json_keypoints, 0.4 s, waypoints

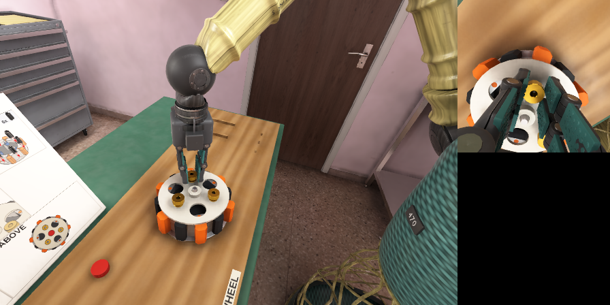R 684 32 106, -1 1 -100, -84 -54 0, 22. Camera 518 389 463, 18 -78 -60, -95 -30 10
{"arm": {"points": [685.2, 31.2, 226.3, 701.8, 44.0, 106.2, 666.3, 21.0, 106.3]}}

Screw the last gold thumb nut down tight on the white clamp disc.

{"arm": {"points": [685.5, 30.9, 226.8, 710.8, 34.4, 106.6, 658.5, 27.9, 106.9]}}
